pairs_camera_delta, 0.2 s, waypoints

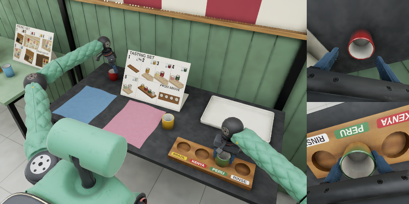R 330 266 1103, 0 77 64, -89 -30 36, 67. L -282 -241 1654, 20 69 70, -44 -57 69, 91. Base. Camera 971, -1 -77 -64

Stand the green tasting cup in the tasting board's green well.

R: position x=+0 y=+1 z=+2 rotation rx=+0.4 ry=+0.5 rz=+0.2 grip=+15 | L: position x=-4 y=+20 z=+24 rotation rx=+0.1 ry=-0.3 rz=+0.4 grip=-3 | base forward=+0 left=+0 turn_left=+0.0
